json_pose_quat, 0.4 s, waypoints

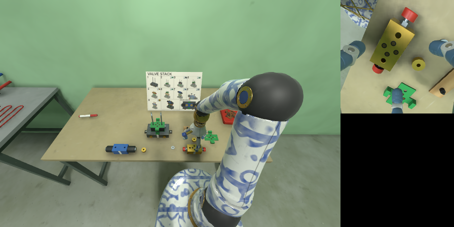R 379 4 86, -11 0 -99, 99 -1 -11, 96, tips 0 -56 147, 49 28 147, -48 28 147. Base. Head 0 48. Camera 19 151 732, 67 0 -74, 0 -100 0
{"arm": {"position": [0.379, 0.004, 0.086], "rotation": [0.042, -0.708, -0.704, 0.039], "gripper": 0.096, "thumb": [0.000, -0.056, 0.147], "index": [0.049, 0.028, 0.147], "middle": [-0.048, 0.028, 0.147]}, "base": [0.000, 0.000, 0.000], "head": [0.001, 0.839]}

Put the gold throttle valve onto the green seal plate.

{"arm": {"position": [0.380, 0.003, 0.032], "rotation": [0.041, -0.711, -0.701, 0.039], "middle": [-0.049, 0.028, 0.147]}}
